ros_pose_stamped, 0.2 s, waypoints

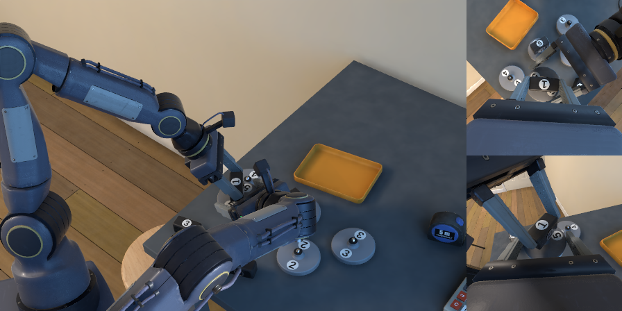R 459 260 968, -37 79 -48, 91 42 0, 89. L 455 265 1006, 48 -11 -87, -22 -98 0, 59. Camera 357 -824 2162, 7 71 -70, 97 -20 -11
right_pose: {position: {x: 0.4586, y: 0.2602, z: 0.9676}, orientation: {x: -0.461, y: -0.727, z: -0.274, w: 0.428}}
right_gripper: {position: 0.0892}
left_pose: {position: {x: 0.4553, y: 0.2652, z: 1.0060}, orientation: {x: 0.961, y: -0.106, z: 0.254, w: 0.027}}
left_gripper: {position: 0.0592}

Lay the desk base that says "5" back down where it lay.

right_pose: {position: {x: 0.4587, y: 0.2596, z: 0.9689}, orientation: {x: -0.462, y: -0.726, z: -0.274, w: 0.430}}
right_gripper: {position: 0.0730}
left_pose: {position: {x: 0.4556, y: 0.2656, z: 1.0055}, orientation: {x: 0.967, y: 0.013, z: 0.255, w: -0.004}}
left_gripper: {position: 0.0472}
